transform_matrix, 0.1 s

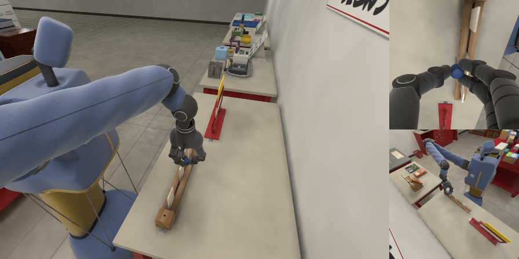R 608 -147 1053, 2 16 -99, -99 14 0, 10, tips 0 -15 176, 15 16 178, -15 18 177. Camera 681 -655 1611, -8 78 -62, 99 12 2
matrix: -0.134 -0.991 0.018 0.608 -0.978 0.135 0.161 -0.147 -0.162 0.004 -0.987 1.053; gripper: 0.010; thumb: 0.000 -0.015 0.176; index: 0.015 0.016 0.178; middle: -0.015 0.018 0.177

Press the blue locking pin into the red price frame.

matrix: -0.133 -0.991 0.023 0.622 -0.976 0.135 0.170 -0.094 -0.172 0.000 -0.985 1.062; gripper: 0.000; thumb: 0.000 0.011 0.163; index: 0.015 -0.004 0.169; middle: -0.015 -0.002 0.170
